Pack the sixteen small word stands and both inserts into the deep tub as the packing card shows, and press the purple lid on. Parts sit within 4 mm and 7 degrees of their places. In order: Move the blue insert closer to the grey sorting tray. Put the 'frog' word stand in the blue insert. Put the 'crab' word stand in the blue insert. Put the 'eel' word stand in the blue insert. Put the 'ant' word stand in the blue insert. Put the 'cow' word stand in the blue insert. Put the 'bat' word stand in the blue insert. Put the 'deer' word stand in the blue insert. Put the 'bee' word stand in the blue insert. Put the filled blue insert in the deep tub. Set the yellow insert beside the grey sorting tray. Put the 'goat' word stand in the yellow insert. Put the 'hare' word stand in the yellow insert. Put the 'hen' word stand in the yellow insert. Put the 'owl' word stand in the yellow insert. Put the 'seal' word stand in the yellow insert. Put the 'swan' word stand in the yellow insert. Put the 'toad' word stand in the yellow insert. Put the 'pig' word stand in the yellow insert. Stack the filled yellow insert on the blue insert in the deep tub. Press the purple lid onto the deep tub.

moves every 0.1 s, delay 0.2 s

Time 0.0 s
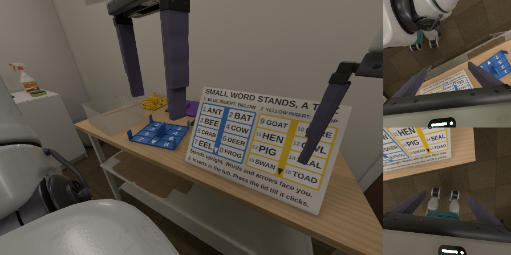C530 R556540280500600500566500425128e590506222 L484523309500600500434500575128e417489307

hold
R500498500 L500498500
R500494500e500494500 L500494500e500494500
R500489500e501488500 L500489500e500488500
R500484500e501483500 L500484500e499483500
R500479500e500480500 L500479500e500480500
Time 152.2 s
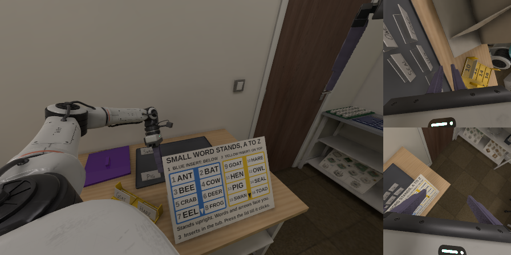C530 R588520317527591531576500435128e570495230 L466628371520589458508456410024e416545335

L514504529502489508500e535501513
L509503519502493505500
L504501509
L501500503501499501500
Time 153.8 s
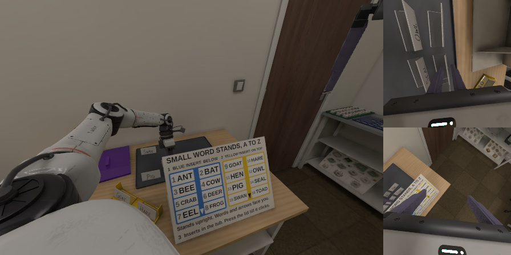C530 R588520317527591531576500435128e570495230 L475642382513593465534463413024e436548344

hold
hold
hold
hold
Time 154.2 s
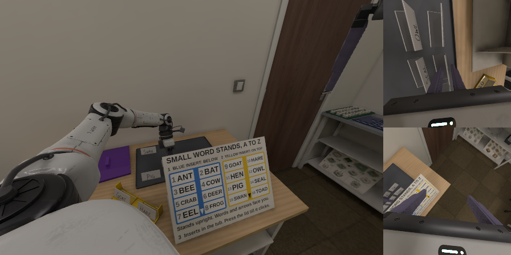C530 R588520317527591531576500435128e570495230 L475642382514593465533463413012e436548344

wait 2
L500488500
L500476500
L499467499
L495463495500502501500
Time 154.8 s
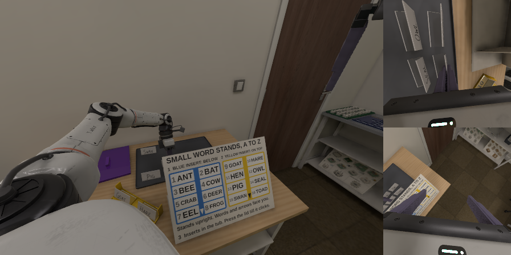C530 R588520317527591531576500435128e570495230 L475640382514593465533463413002e435547344

L484470485501507501500
L472480475501512500500
L464490468500515500500
L460498465500517501500
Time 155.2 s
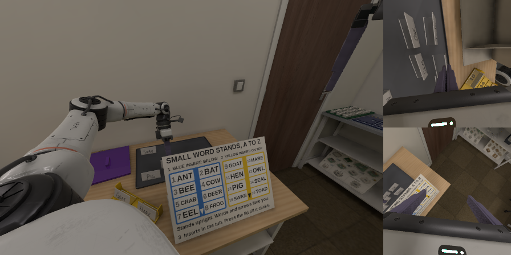C530 R588520317527591531576500435128e570495230 L470624378511594467527465410002e420543338

L459502464500518501500
L460502464499518501500
L460502464499517501500e470512470
L459501465499517501500e470514466
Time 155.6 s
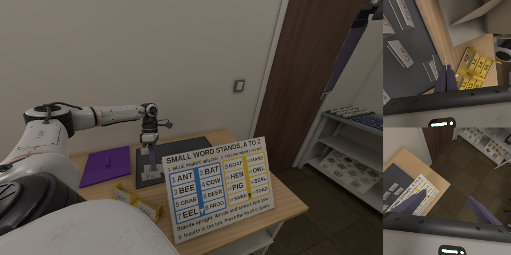C530 R588520317527591531576500435128e570495230 L452623362502594467503467406002e404546326

L459501465498518501500e473512465
L460502464497517501500
L461502465497517501500e479495467
L463501468497516501500e482484470
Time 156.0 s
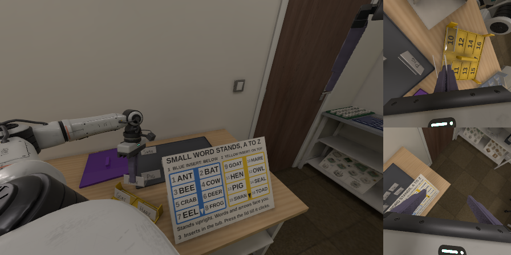C530 R588520317527591531576500435128e570495230 L435624347492594467478466408002e391551310

L472501476498512501500e488487477
L483500485499507501500e493493485
L492500493499503500500
L498500499499501500500
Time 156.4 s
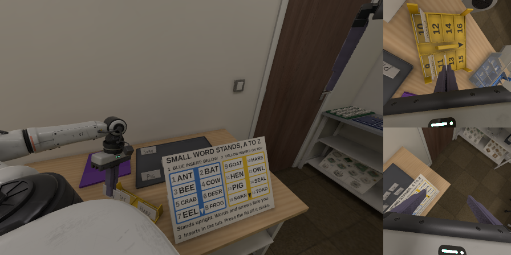C530 R588520317527591531576500435128e570495230 L421624334484593467460463416002e385546299

L500500500
hold
hold
hold
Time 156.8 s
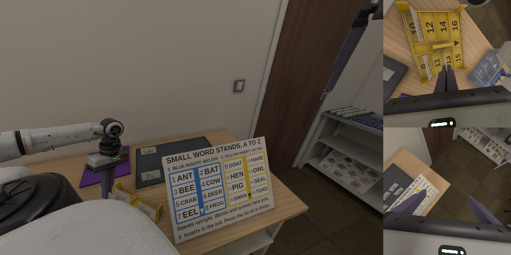C530 R588520317527591531576500435128e570495230 L419624333483593466459462417002e385546298

L499506500
L499513500
L499520500
L499525500e502504504
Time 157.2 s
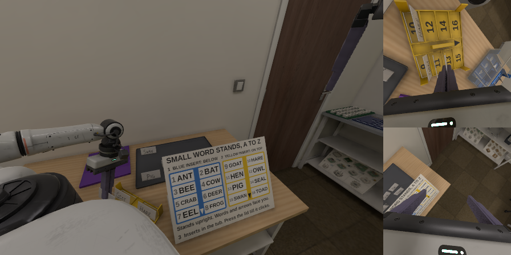C530 R588520317527591531576500435128e570495230 L419627333483593466459462417002e385546299

L500527500
L500525501
L500518500
L500511500501500500522
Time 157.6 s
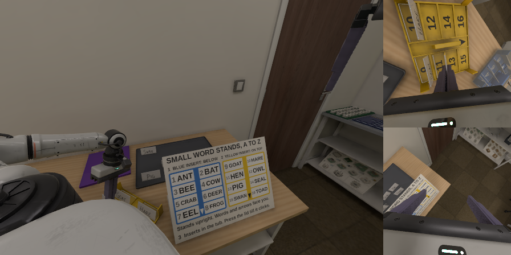C530 R588520317527591531576500435128e570495230 L419637333483593466459462417002e386547301

L500505500
L500501500
hold
hold
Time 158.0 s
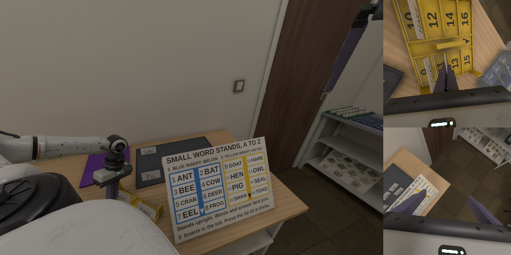C530 R588520317527591531576500435128e570495230 L419642333483593467459463417024e387547303

L500500500
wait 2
L502487504
L506474510
L510468515500498499500e501503502
L516469521501496498500
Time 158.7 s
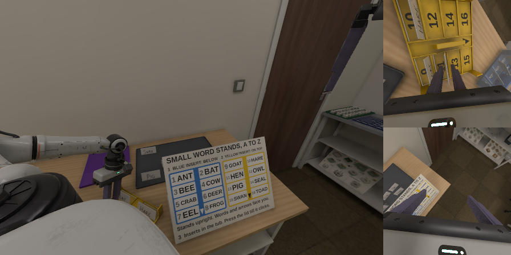C530 R588520317527591531576500435128e570495230 L420638335483593467459463417024e387546303

L526479530504492496500
L535490538506488494500
L540498542507485492500e515503524
L541502542506484491500e515502522
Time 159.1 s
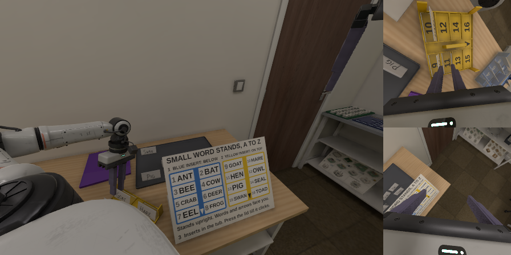C530 R588520317527591531576500435128e570495230 L429627346490595470465469412024e391547310

L540503541506485491500e517500523
L540503540506485491500e517498521
L540503540505484490500e518497521
L540503541504484489500e520496521
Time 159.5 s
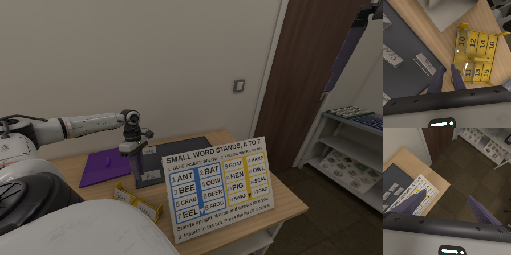C530 R588520317527591531576500435128e570495230 L444627362507597477482478404024e397547318

L540504541503484489500
L540503541503484489500
L539503541502484489500
L539502541502485489500
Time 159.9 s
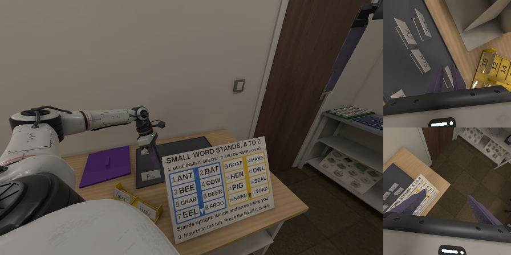C530 R588520317527591531576500435128e570495230 L462628380526595486503484401024e406546328

L539502541501485489500
L537502539500486489500e533501518
L529502530501489491500e526502514
L518502520501493494500
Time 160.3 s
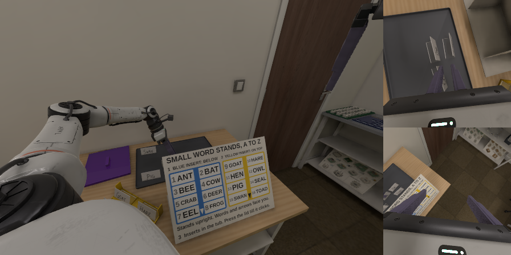C530 R588520317527591531576500435128e570495230 L482629400546589496525482405024e423545339

L508501510501496496500
hold
hold
hold
